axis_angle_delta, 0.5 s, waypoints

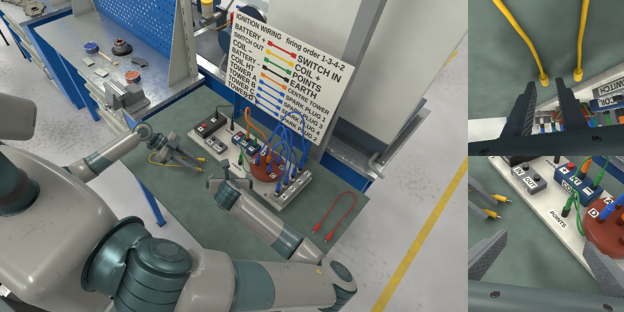R 534 -111 105, 61 35 -71, 50 -87 0, 120. L 557 66 24, 19 -76 -61, 97 25 0, 31. Base. Camera 31 -410 1005, 53 30 -80, 49 -87 1

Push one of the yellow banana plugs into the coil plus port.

right position: 0.0 0.0 0.0
left position: 0.0 0.0 -0.8; rotation: 0.11 -0.18 0.98 0.6; gripper: 2.6
base: 0.0 -0.1 0.0
